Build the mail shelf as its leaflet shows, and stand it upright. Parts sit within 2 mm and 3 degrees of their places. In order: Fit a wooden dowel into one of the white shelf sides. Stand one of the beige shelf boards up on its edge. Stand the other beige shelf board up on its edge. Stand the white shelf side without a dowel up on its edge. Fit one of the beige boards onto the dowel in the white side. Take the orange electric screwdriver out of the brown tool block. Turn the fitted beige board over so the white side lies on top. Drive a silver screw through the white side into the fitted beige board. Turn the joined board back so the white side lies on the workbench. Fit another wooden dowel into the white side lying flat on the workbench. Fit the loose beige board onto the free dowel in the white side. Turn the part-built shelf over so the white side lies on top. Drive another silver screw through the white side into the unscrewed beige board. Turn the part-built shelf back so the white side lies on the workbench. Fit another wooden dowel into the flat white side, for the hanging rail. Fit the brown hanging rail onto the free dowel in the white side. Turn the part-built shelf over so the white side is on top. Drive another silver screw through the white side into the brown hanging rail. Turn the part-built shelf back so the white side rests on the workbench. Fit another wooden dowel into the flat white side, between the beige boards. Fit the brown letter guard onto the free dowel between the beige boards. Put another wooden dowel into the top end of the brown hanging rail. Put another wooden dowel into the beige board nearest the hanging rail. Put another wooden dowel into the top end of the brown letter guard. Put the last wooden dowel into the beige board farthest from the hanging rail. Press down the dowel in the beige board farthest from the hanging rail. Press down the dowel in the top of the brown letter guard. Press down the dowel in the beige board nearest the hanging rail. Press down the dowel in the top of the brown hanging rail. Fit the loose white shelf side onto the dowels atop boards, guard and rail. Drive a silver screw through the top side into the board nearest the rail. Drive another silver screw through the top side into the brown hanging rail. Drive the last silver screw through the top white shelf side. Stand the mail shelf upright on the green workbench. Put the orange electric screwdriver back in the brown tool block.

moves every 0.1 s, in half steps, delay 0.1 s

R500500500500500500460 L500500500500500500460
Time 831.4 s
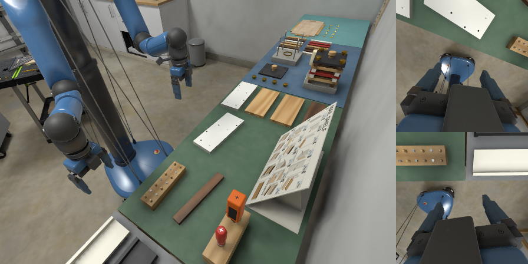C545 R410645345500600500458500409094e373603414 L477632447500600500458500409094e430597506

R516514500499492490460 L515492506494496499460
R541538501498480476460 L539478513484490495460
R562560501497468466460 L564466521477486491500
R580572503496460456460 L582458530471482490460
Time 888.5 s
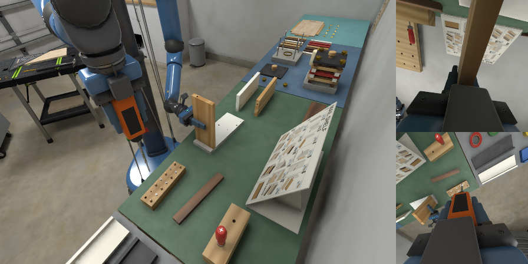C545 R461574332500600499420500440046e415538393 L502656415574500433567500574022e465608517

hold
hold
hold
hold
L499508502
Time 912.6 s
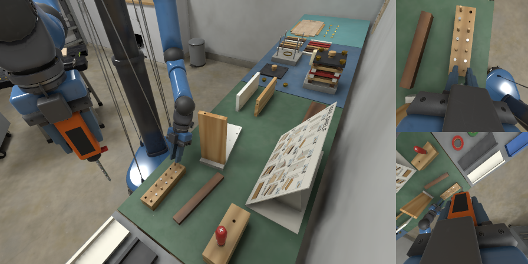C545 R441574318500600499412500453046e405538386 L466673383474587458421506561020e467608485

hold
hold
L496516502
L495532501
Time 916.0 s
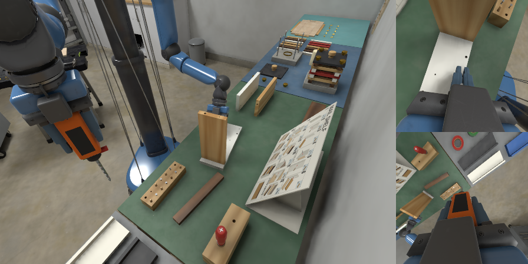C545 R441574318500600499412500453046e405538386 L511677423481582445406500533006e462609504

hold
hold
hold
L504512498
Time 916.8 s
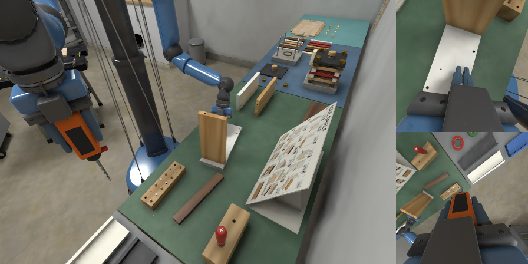C545 R441574318500600499412500453046e405538386 L515681425482582446405501532006e464609502

hold
L499502502
hold
hold
L499512502
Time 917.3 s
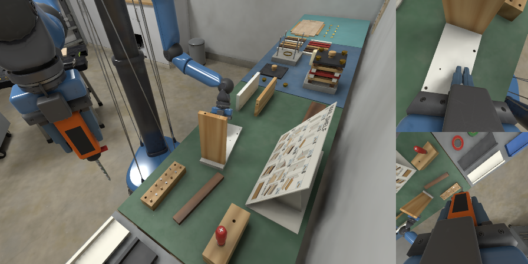C545 R441574319500600499412500453046e405538386 L515682425482582445405501532006e464609502

L499520502
L499524502
L500526500
L500524500
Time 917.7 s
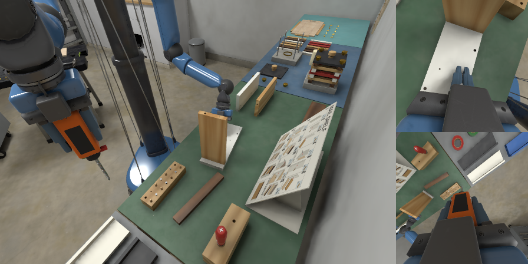C545 R441574319500600499412500453046e405538386 L515684425482582445405501532006e465609501

hold
hold
L500510500
L500502500500500500514
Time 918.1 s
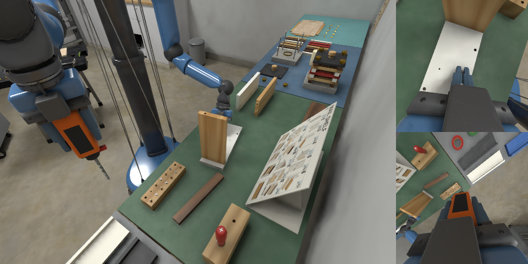C545 R440574319501600499412500453046e405538386 L515685425482581445405501532006e465609501

L500500500
hold
L500498500
L500498500
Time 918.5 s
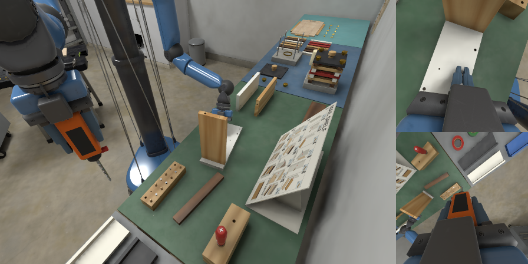C545 R441574318500600499412500453046e405538386 L515685425482581445405501532011e465609501

hold
hold
hold
R505524512502498501500 L505470503501500498500
R508554526502496501500 L516444512502502497500
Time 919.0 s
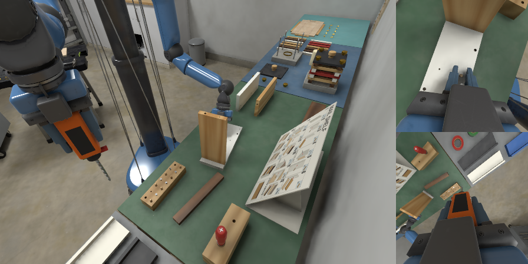C545 R441574318500600499412500453046e405538386 L515685424482581445405501532020e465609501

R512578535502496501500 L548448533508506493500
R514588540503494502500 L581462552513510489524
R516596544503494502500 L596468561517512487500
R516596544502494501500 L602472564518512485500
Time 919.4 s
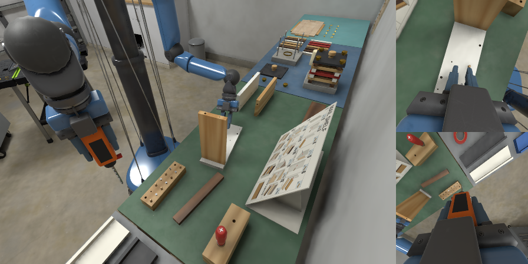C545 R443590325499600501414500449046e405552391 L525674431485585450407504536020e467609500

R515596546502494501500 L600470567518512485500
R512594547500494500500 L596470570519512488500
R509594547498494499500 L592472577520510489500
R511592548498492499500 L588474584522510490500
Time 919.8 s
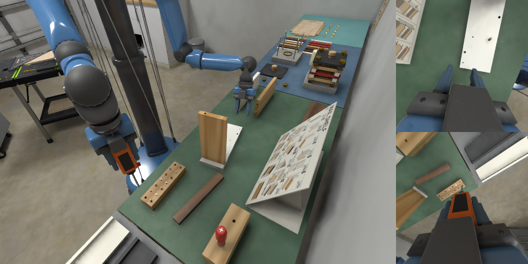C545 R447610334498600502416500446046e405567400 L545668443489592461411508544044e479608496

R509590547499492497500 L585480589522510490500
R509584544499494497500 L582484594521508492500
R507566536498496499500 L577488598522506494500
R505544526498498499500 L573490601522506494500
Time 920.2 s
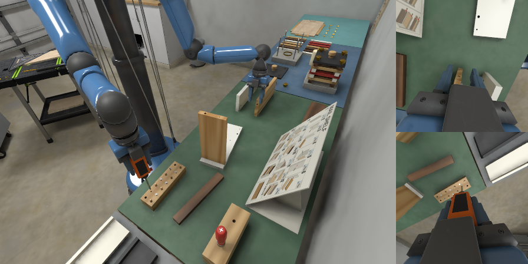C545 R449633345500600501419500441046e403579409 L566663465495598479415507552044e491605496

R504520514498498499500 L568494602522504494500
R500504504 L565496598520504493500
L554498578516504493500
L538498554512502495500
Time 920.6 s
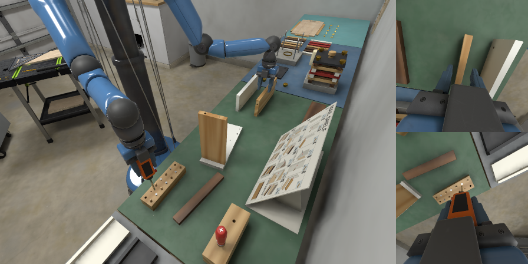C545 R450640349500600500420500440046e402582413 L581661486498600494417502556044e503600498

L518500529508500498500
L507500508
hold
hold
